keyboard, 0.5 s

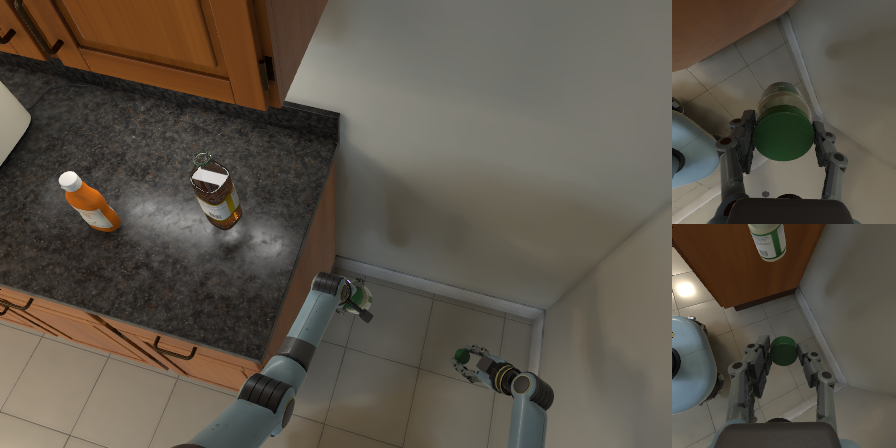R 317 1274 298, -40 77 50, 61 -19 77, 35. L 39 1310 474, 25 93 26, 67 -36 65, 69. Camera 2039, 0 88 47, 100 0 0

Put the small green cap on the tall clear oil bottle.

R> r50 s1 x11 L> r49 x13
